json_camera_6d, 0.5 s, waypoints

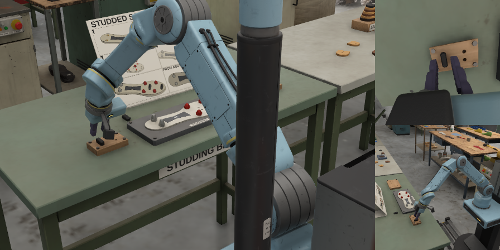R -252 16 1459, -22 68 70, 79 -30 54, 23. Base. Camera 1608, -3 -89 -45
{"arm": {"position": [-0.252, 0.016, 1.459], "rotation": [-0.575, -0.669, 0.471, 0.788, -0.297, 0.539], "gripper": 0.023}, "base": [0.000, 0.000, 0.000]}

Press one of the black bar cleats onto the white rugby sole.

{"arm": {"position": [-0.245, 0.040, 1.472], "rotation": [-0.569, -0.675, 0.470, 0.793, -0.299, 0.530], "gripper": 0.023}, "base": [0.000, 0.000, 0.000]}
